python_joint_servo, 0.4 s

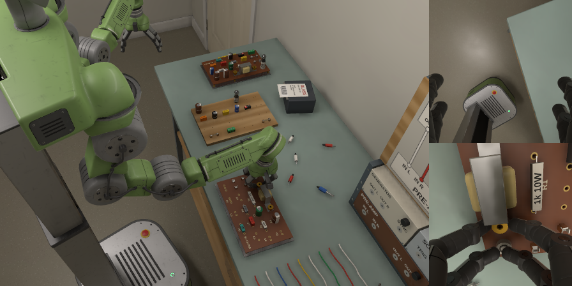R joints 15 -23 72 50 50 -120 -129, 478 -259 45, 7 15 -99, -92 40 0, 18, tips 18 -18 146, 18 17 146, -18 9 143, -18 -9 143. L joints 35 -12 96 26 125 142 -126, 441 447 190, 0 0 -100, 80 -60 0, 126, tips 18 74 147, 18 -74 147, -18 -74 147, -18 74 147. Torso joints 793. Base. Camera -60 -759 1124, 37 52 -77, 81 -59 -1
right.servo_j([0.256, -0.403, 1.262, 0.870, 0.878, -2.097, -2.251])
right.gripper.move(0.018)
right.move_thumb(0.018, -0.018, 0.146)
right.move_index(0.018, 0.017, 0.146)
right.move_middle(-0.018, 0.009, 0.143)
right.move_ring(-0.018, -0.009, 0.143)
left.servo_j([0.606, -0.202, 1.670, 0.451, 2.177, 2.472, -2.207])
left.gripper.move(0.126)
left.move_thumb(0.018, 0.074, 0.147)
left.move_index(0.018, -0.074, 0.147)
left.move_middle(-0.018, -0.074, 0.147)
left.move_ring(-0.018, 0.074, 0.147)
torso.move(0.793)
base.move(0.000, 0.000, 0.000)

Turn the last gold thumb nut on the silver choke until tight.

right.servo_j([0.245, -0.288, 1.177, 0.845, 0.992, -2.319, -2.891])
right.gripper.move(0.000)
right.move_thumb(0.019, -0.013, 0.146)
right.move_index(0.018, 0.013, 0.146)
right.move_middle(-0.018, 0.013, 0.146)
right.move_ring(-0.018, -0.013, 0.146)
left.servo_j([0.606, -0.203, 1.671, 0.451, 2.177, 2.472, -2.208])
